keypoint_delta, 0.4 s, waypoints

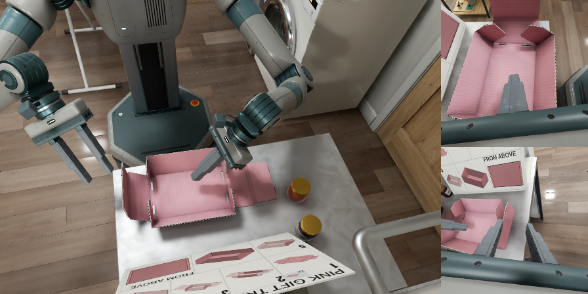R -254 662 339, 47 73 -49, -88 40 -26, 50. L -21 751 384, -58 77 -26, -41 -1 91, 0. Base. Camera 804, 5 84 54, 100 -6 0

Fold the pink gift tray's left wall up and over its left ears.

R526487498519500552538489506 L541445534526503454538503462
